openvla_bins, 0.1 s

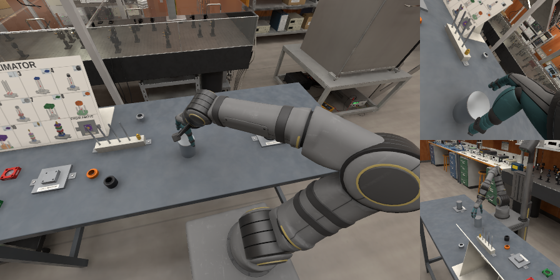R -83 -18 584, 0 63 78, -55 -65 52, 81, tips 13 -8 104, 19 84 106, 6 87 105. Base. Camera 541, 0 -63 -78

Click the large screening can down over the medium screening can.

128 130 131 128 128 128 255 128 131 128 128 127 128 128 127 128 128 128 128
